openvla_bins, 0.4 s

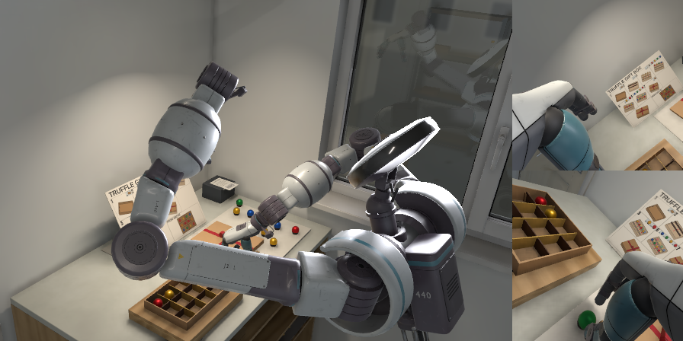R -80 329 1774, -10 89 45, -99 -13 5, 20, tips 22 30 154, 23 86 155, 9 54 92. L -189 -56 1367, -8 91 42, 77 32 -55, 119, tips 21 14 152, 30 -130 154, 6 -130 154. Base. Camera 1971, 7 -90 -42

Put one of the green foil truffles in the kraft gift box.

127 141 133 128 128 128 45 128 128 128 128 128 128 128 128 128 128 128 128 128 128 128 255 128 128 128 128 128 128 128 128 128 128 128 128
